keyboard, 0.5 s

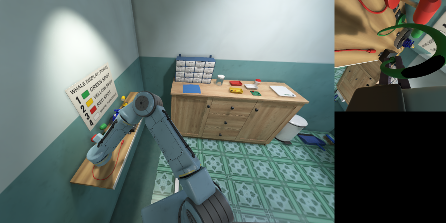R -347 617 450, -21 57 79, -71 -65 28, 11. Base. Head -21 40. Camera 712, 0 64 76, 100 0 0

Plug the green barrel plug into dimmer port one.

> d12 r8 w28 k9 e1 j19 x11
